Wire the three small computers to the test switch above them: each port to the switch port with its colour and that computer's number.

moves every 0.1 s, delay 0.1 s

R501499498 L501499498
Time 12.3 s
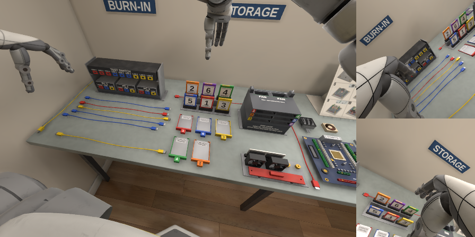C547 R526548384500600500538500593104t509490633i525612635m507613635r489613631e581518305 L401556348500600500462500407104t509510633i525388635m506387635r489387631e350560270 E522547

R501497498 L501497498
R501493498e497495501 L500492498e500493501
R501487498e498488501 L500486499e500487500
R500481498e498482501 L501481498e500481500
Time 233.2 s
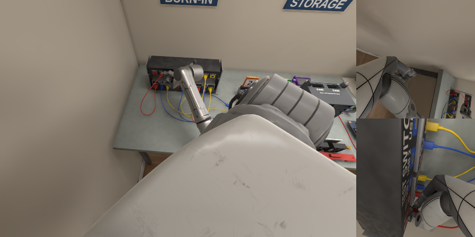C559 R475645415416505554502600495000t517541634i518561635m507549568r489547560e536637306 L430671218540484590556426462104t509510633i525388635m506387635r489387631e434592111 E453559

Rt506535482
Rt506535482
Rt506535482
Rt506535482
Rt506535482
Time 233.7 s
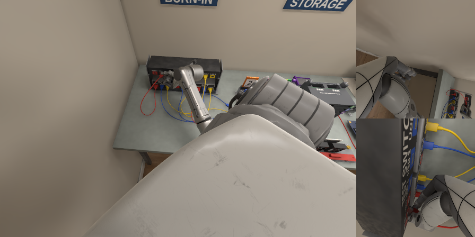C559 R475645415416505554502600495000t517541634i518561635m507549568r489547560e536637306 L430671218540484590556426462104t509510633i525388635m506387635r489387631e434592111 E453559

Rt506535482
Rt506535482
Rt506535482
Rt506535482
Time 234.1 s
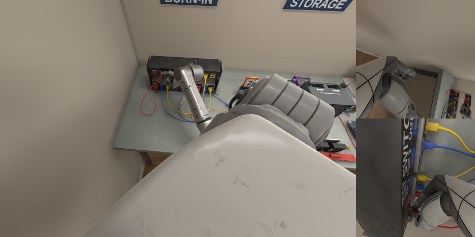C559 R475645415416505554502600495000t517541634i518561635m507549568r489547560e536637306 L430671218540484590556426462104t509510633i525388635m506387635r489387631e434592111 E453559

Rt506535482
Rt506535482
Rt506535482
Rt506535482
Rt506535482
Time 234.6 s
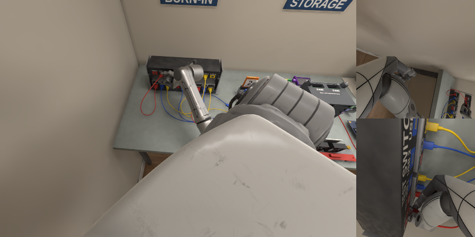C559 R475645415416505554502600495000t517541634i518561635m507549568r489547560e536637306 L430671218540484590556426462104t509510633i525388635m506387635r489387631e434592111 E453559

Rt506535482
Rt506535482
Rt506535482
Rt506535482
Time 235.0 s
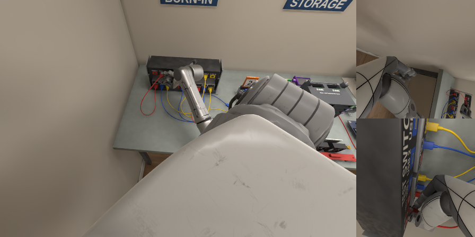C559 R475645415416505554502600495000t517541634i518561635m507549568r489547560e536637306 L430671218540484590556426462104t509510633i525388635m506387635r489387631e434592111 E453559

Rt506535482
Rt506535482
Rt506535482
Rt506535482
Rt506535482
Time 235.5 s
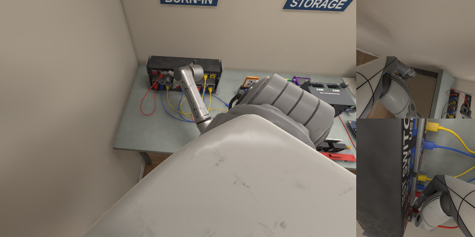C559 R475645415416505554502600495000t517541634i518561635m507549568r489547560e536637306 L430671218540484590556426462104t509510633i525388635m506387635r489387631e434592111 E453559

Rt506535482
Rt506535482
hold
hold
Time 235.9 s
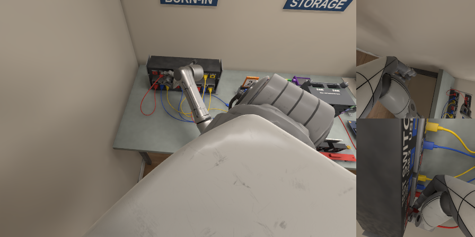C559 R475645415416505554502600495000t517541634i518561635m507549568r489547560e536637306 L430671218540484590556426462104t509510633i525388635m506387635r489387631e434592111 E453559

hold
hold
hold
hold
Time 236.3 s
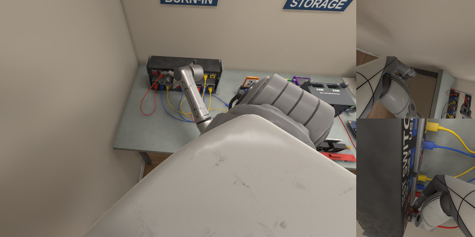C559 R475645415416505554502600495000t517541634i518561635m507549568r489547560e536637306 L430671218540484590556426462104t509510633i525388635m506387635r489387631e434592111 E453559

hold
hold
hold
hold
hold
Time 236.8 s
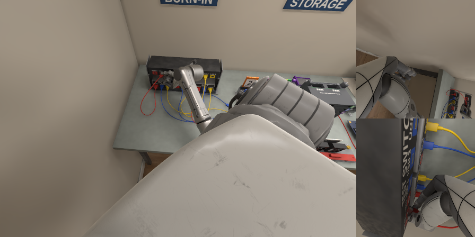C559 R475645415416505554502600495000t517541634i518561635m507549568r489547560e536637306 L430671218540484590556426462104t509510633i525388635m506387635r489387631e434592111 E453559

hold
hold
hold
hold
hold
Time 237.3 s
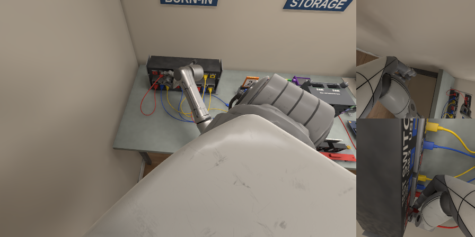C559 R475645415416505554502600495000t517541634i518561635m507549568r489547560e536637306 L430671218540484590556426462104t509510633i525388635m506387635r489387631e434592111 E453559

hold
hold
hold
hold
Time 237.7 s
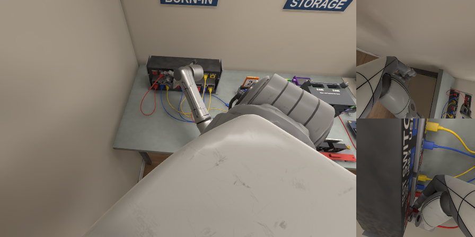C559 R475645415416505554502600495000t517541634i518561635m507549568r489547560e536637306 L430671218540484590556426462104t509510633i525388635m506387635r489387631e434592111 E453559

hold
hold
hold
hold
hold
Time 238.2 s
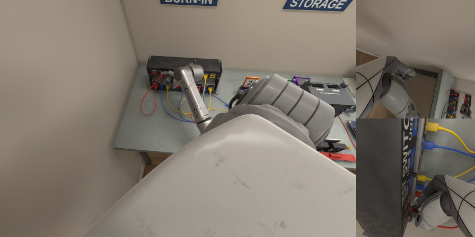C559 R475645415416505554502600495000t517541634i518561635m507549568r489547560e536637306 L430671218540484590556426462104t509510633i525388635m506387635r489387631e434592111 E453559

hold
hold
hold
hold
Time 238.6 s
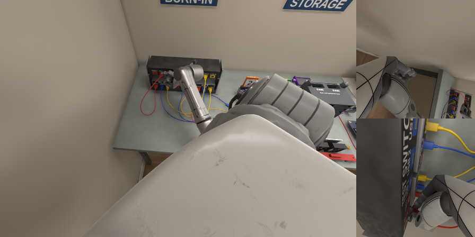C559 R475645415416505554502600495000t517541634i518561635m507549568r489547560e536637306 L430671218540484590556426462104t509510633i525388635m506387635r489387631e434592111 E453559

hold
hold
hold
hold
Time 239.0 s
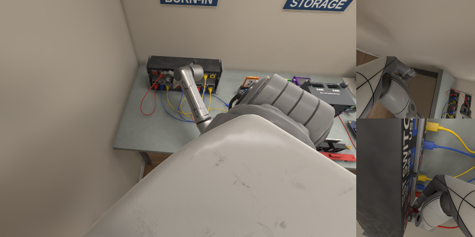C559 R475645415416505554502600495000t517541634i518561635m507549568r489547560e536637306 L430671218540484590556426462104t509510633i525388635m506387635r489387631e434592111 E453559

hold
hold
hold
hold
hold
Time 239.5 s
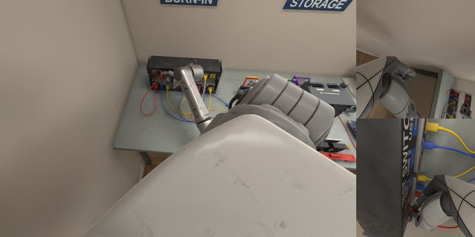C559 R475645415416505554502600495000t517541634i518561635m507549568r489547560e536637306 L430671218540484590556426462104t509510633i525388635m506387635r489387631e434592111 E453559

hold
hold
hold
hold
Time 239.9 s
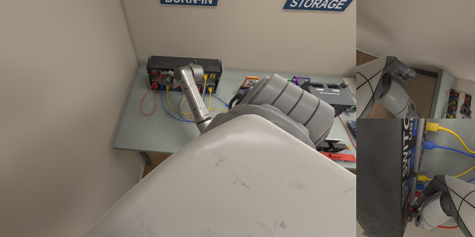C559 R475645415416505554502600495000t517541634i518561635m507549568r489547560e536637306 L430671218540484590556426462104t509510633i525388635m506387635r489387631e434592111 E453559

hold
hold
hold
R502500492
R500500481500499500500
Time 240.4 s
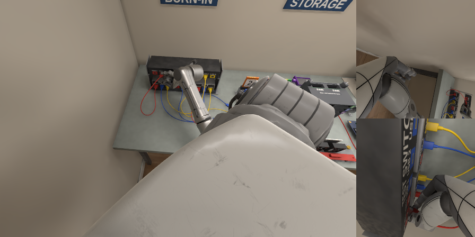C559 R475645415416505554502600495000t517541634i518561635m507549568r489547560e536637306 L430671218540485590556426462104t509510633i525388635m506387635r489387631e434592111 E453559

R494500472499496498500
R490500469498492495500
R490501474497488493500
R490501481496485491500
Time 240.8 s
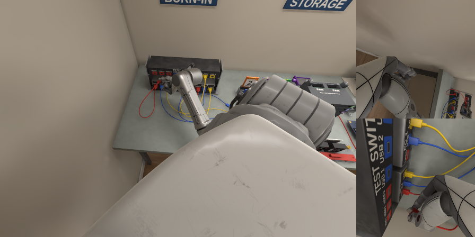C559 R472646403412510547508599493000t517541634i518561635m507549568r489547560e537638299 L430670218540485590556426462104t509510633i525388635m506387635r489387631e434592111 E453559

R491501485496484490500
R491502486496484490500
R489501486497484490500
R488501487498483490500e506492524
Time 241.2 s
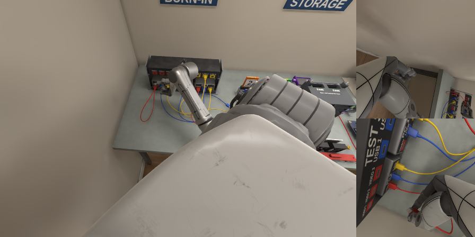C559 R467648395407526525525597491000t517541634i518561635m507549568r489547560e540636306 L430670218540485590556426462104t509510633i525388635m506387635r489387631e434592111 E453559

R489501487498484490500e504491524
R489501487499484490500
R488502487500484489500
R487502487500484489500
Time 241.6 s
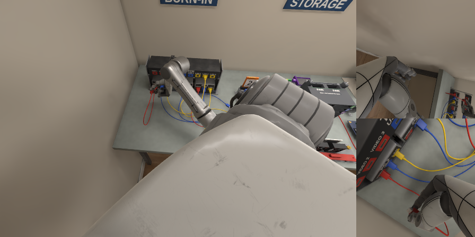C559 R462649388409541502541591498000t517541634i518561635m507549568r489547560e541633315 L430671218540485590556426462104t509510633i525388635m506387635r489387631e434592111 E453559

R488502487501484490500
R488503486501485490500
R487504486502485490500
R486506486503484490500
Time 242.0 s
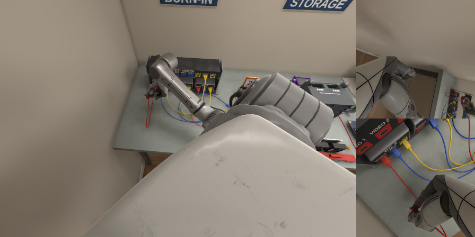C559 R456652381419555482554583510000t517541634i518561635m507549568r489547560e539630323 L430671218540485590556426462104t509510633i525388635m506387635r489387631e434592111 E453559

R485508486504484490500
R485510486504485490500e495490518
R484513485504485491500e498487521
R484515485505485491500e493490516
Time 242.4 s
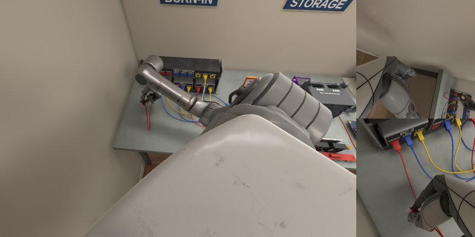C559 R450656375434568468562573529000t517541634i518561635m507549568r489547560e535626330 L430671218540485590556426462104t509510633i525388635m506387635r489387631e434592111 E453559

R485517486506485491500
R485518487506485492500
R485521488506485493500
R487524489506487494500
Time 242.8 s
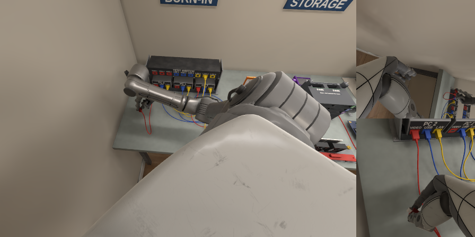C559 R443665368453579461562561549000t517541634i518561635m507549568r489547560e530623335 L430670218540485590556426462104t509510633i525388635m506387635r489387631e434592111 E453559

R491524491504491496500
R495524494502496498500
R498519497
R500514499
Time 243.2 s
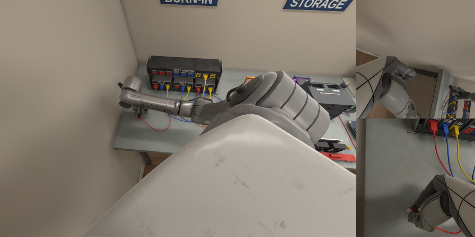C559 R440676365462583460559555559000t517541634i518561635m507549568r489547560e525623335 L430670218540485590556426462104t509510633i525388635m506387635r489387631e435592111 E453559

R502507500
hold
hold
hold
hold
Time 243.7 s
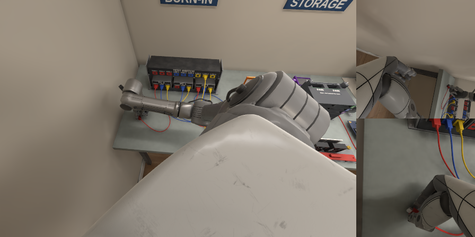C559 R440679365462583460559555559000t517541634i518561635m507549568r489547560e525624334 L430670218540485590556426462104t509510633i525388635m506387635r489387631e435592111 E453559

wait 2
R501498500t507531485i506469483
R501497500501500501500t503514496i502486495
R504497502t500499500i501500500
R507497505i500501500
R509496508t500500499
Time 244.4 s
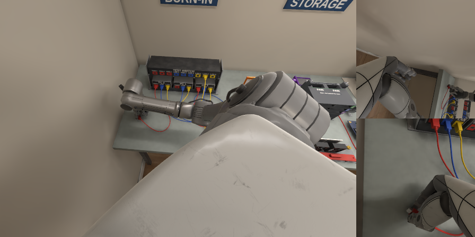C559 R440678366461584461558555560000t517539634i518562635m507549568r489547560e526624334 L430670218540485590556426462104t509510633i525388635m506387635r489387631e435592111 E453559

R509494509i499500499e506495508
R508487507t500499500i500502500
R506480504t499494500i499506500m500500502r500499502
R503485501t499493500i499507500m500499505r500499505
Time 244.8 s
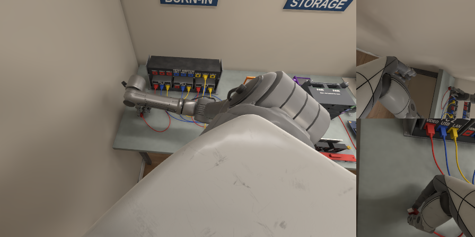C559 R443675369461584461558555560003t516538634i517564635m507549568r489547560e529622336 L430671218540485590556426462104t509510633i525388635m506387635r489387631e434592111 E453559

Rt499496500i499504500m500498508r500499506
Ri499500500m500499504r500499506
Rm500498505r500499505
Rm500499504r500498504
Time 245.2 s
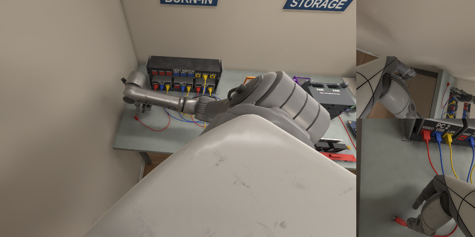C559 R444672369461584461558555560010t516532634i516570635m507547574r489545566e529622337 L430671218540485590556426462104t509510633i525388635m506387635r489387631e434592111 E453559

Rr500499503
Rm500500502
Rm499501502
hold
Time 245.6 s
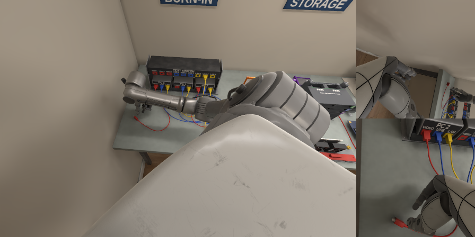C559 R444672369461583461558555560009t516532634i516569635m507546578r489544571e529622337 L430671218540485590556426462104t509510633i525388635m506387635r489387631e434592111 E453559

hold
hold
R500500496507501500500t500501500i500499500m500500501
R499500491514502500500t500506499i501494499m500501500
R498500489516502501500t500500501i500499500m500500501
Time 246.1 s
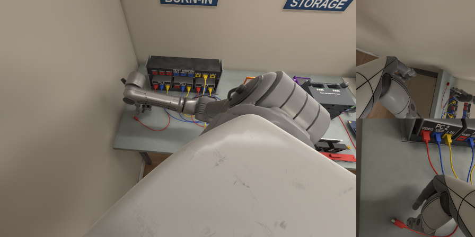C559 R444672369461585465559552562009t516533634i516569635m506547580r489544571e530622336 L430671218540485590556426462104t509510633i525388635m506387635r489387631e434592111 E453559

R498500489516502501500t500505499i501494499m500500499
R498501490517502500500t500498500i500502500m500500501
R498501490517502500500t500499500
R498502490516502500500i499504501m500500501
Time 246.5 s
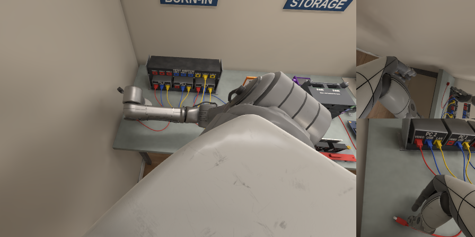C559 R442672366460591488561536571003t516536634i517564635m507547580r489544571e532626331 L430671218540485590556426462104t509510633i525388635m506387635r489387631e434592111 E453559

R498502490516503500500e499505492
R498502490517503500500
R498502490517502500500
R499502490516502499500e494508484
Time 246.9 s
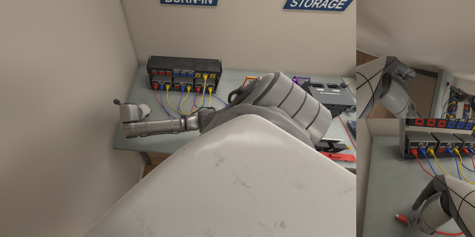C559 R441673362461591513564517575007t516534634i517568636m507547581r489544571e531628327 L430670218540485590556426462104t509510633i525388635m506387635r489387631e434592111 E453559

R499501491515502499500e493510479
R500501494510501500500e496506485
hold
hold
